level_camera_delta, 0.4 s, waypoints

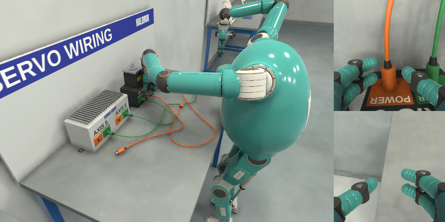R 353 505 1428, 0 100 0, -18 0 -98, 32, tips 0 -25 146, 12 24 147, -12 24 146. L -105 646 1116, -5 100 4, -52 1 -86, 32, tips 0 26 146, 12 -24 146, -12 -24 147. Base. Camera 699, 0 57 82, 100 0 0

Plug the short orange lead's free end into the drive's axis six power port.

R500500500500500500499t500500500i500500500m500501500 L517469492499500499499t500499500i500499500m500500501 B500500500
